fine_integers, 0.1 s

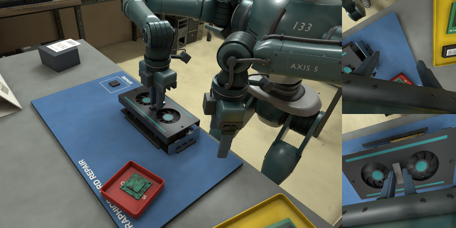R 421 -163 94, 0 0 -100, 7 100 0, 17. L 445 73 140, 0 1 -100, 67 74 1, 84. Base. Camera 833 283 544, -57 -53 -63, -71 70 5
42090,-16336,9399,-1161,-31354,12,1742,44548,7282,14043,-11301,-29291,-132,8377,0,0,0

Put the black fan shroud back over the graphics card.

41984,-16384,9570,-1161,-31350,70,2808,44514,7303,13998,-11304,-29292,-127,8377,-1,0,0
